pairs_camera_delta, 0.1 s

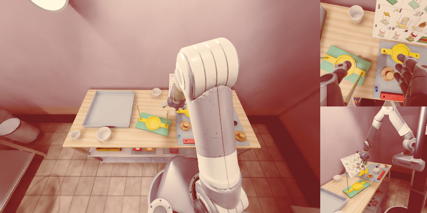R 104 -8 914, 0 22 98, 100 -9 2, 124, tips 0 -75 176, 30 73 178, 0 73 178, -30 73 178. Base. Head 19 55. Camera 980, 0 -57 -82

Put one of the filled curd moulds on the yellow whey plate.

position x=+50 y=+10 z=-10 rotation rx=+1.5 ry=+4.0 rz=+5.8 grip=+2 thumb thumb_x=+0 thumb_y=-1 thumb_z=+0 index index_x=+0 index_y=+0 index_z=+0 middle middle_x=+0 middle_y=+0 middle_z=+0 ring ring_x=+0 ring_y=+0 ring_z=+0 | base forward=+0 left=+0 turn_left=+0.0
